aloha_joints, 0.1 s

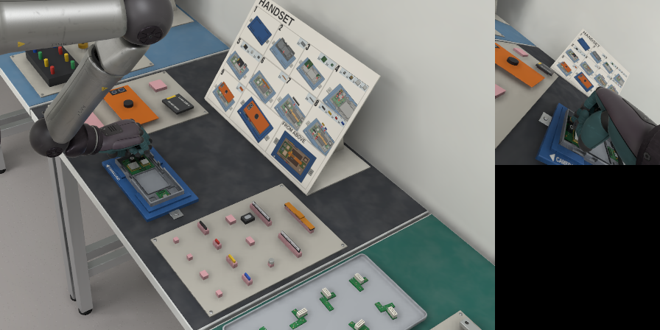R joints 13 94 19 114 -3 -90 -23, 461 72 35, 46 -1 -89, 89 -1 46, 0, tips 21 44 80, 18 47 124, 6 44 74, -10 40 66, -22 39 60. Torso joints 866. Base. Camera -64 -952 979, 48 59 -64, 81 -58 7
[0.223, 1.637, 0.329, 1.995, -0.058, -1.570, -0.397, 0.00, 0.021, 0.044, 0.080, 0.018, 0.047, 0.124, 0.006, 0.044, 0.074, -0.010, 0.040, 0.066, -0.022, 0.039, 0.060, 0.866, 0.000, 0.000, 0.000]

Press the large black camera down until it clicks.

[0.218, 1.665, 0.321, 1.960, -0.063, -1.559, -0.391, 0.00, 0.021, 0.044, 0.080, 0.017, 0.048, 0.125, 0.006, 0.043, 0.075, -0.010, 0.040, 0.066, -0.022, 0.038, 0.060, 0.866, 0.000, 0.000, 0.000]
